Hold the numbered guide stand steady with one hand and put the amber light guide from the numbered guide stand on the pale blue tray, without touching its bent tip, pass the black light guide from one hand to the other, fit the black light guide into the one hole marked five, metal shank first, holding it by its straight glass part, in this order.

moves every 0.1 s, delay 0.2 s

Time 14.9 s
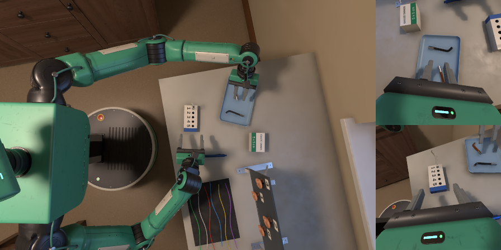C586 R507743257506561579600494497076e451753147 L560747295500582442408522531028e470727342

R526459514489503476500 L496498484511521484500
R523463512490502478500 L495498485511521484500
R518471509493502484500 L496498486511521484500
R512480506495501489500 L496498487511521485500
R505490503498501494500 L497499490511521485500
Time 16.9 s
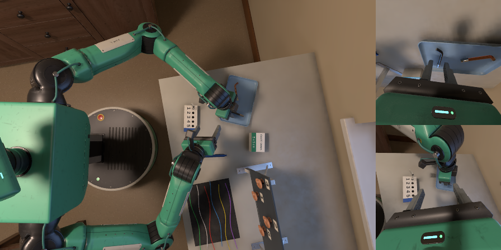C586 R522719264539567564587450499076e473733156 L556754282547587482536500593028e463726354

L500499499500500500490
L500501500
L500503501
L500505501
L500505501
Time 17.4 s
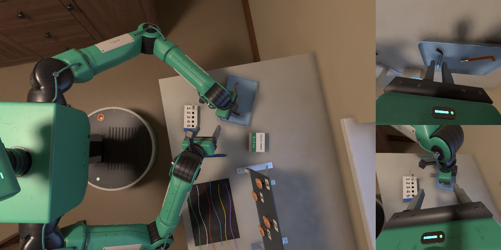C586 R522718264539567564587450499076e473733156 L556755282547587482536500593018e462727354

L500504501500500499500
L500504500
L499505499
L499505499
L499505500
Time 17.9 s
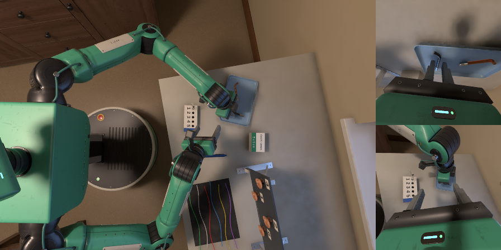C586 R522718264539567564587450499076e473733156 L557758283547586482536500593018e461727354

L499504499
L499503499
L499499499
hold
hold
hold
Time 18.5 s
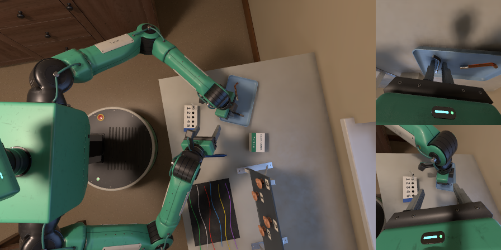C586 R522718264539567564587450499076e473733156 L557760283547586482536500593018e461728354

hold
hold
L499499499500500500482
hold
hold
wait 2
